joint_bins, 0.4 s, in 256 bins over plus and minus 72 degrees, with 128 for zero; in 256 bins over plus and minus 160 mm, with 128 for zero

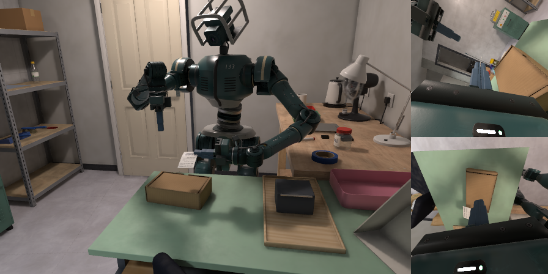R joints 73 16 -51 83 64 -115 -60, 527 -85 1114, 8 5 -100, -92 -39 -9, 0. L joints 47 41 -68 80 -17 46 -6, 513 54 1021, 15 -99 0, -20 -3 -98, 0. Torso joints 482. Base. Camera 1376 444 1393, -88 -36 -31, -37 93 -3

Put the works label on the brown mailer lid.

128 128 128 128 128 128 128 0 130 130 125 121 130 142 126 0 127 128 128 128
